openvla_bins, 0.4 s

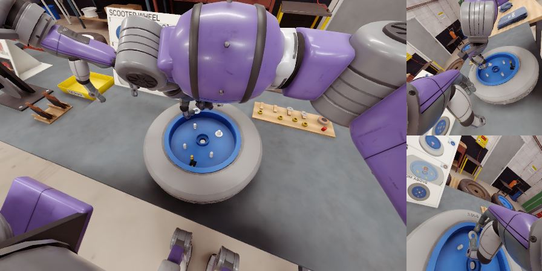R -16 -67 400, 0 57 82, 73 -56 39, 8, tips 18 30 107, 18 62 109, 6 45 65, -10 42 57. L -213 -103 337, 0 58 81, -93 29 -21, 60, tips 15 -9 124, 21 -85 125, 4 -84 125, -12 -85 122. Base. Head 19 55. Camera 411, 0 -58 -81

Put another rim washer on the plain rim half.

123 150 155 127 130 132 0 128 128 128 128 128 128 128 128 128 128 128 128 128 128 128 128 128 128 160 128 128 128 128 128 128 128 128 128 128 128 128 128 128 128 128 128
